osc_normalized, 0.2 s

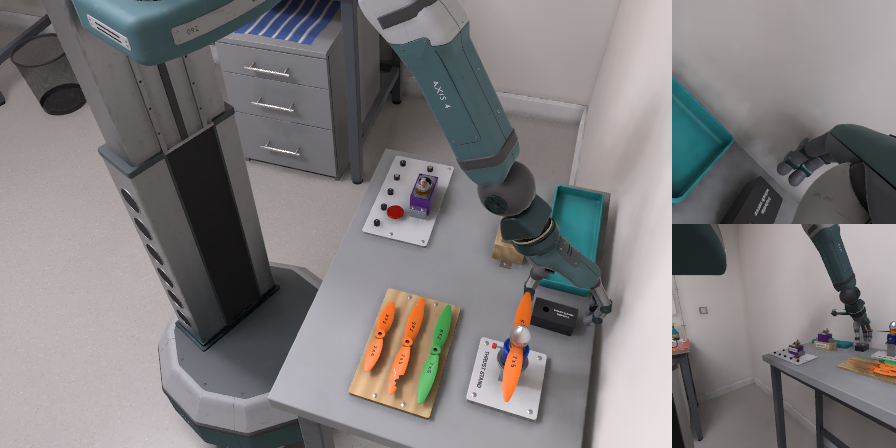R 719 148 50, 4 -10 -99, 94 34 0, 76, tips 15 1 125, 24 92 126, 6 92 126. Base. Camera 869 -433 844, -49 45 -75, 72 69 -6

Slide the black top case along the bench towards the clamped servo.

[-0.007, 0.009, -0.071, -0.014, 0.000, 0.014, -0.58, 0.000, 0.000, 0.000, 0.000, 0.000, 0.000, 0.000, 0.000, 0.000, 0.000, 0.000, 0.000]
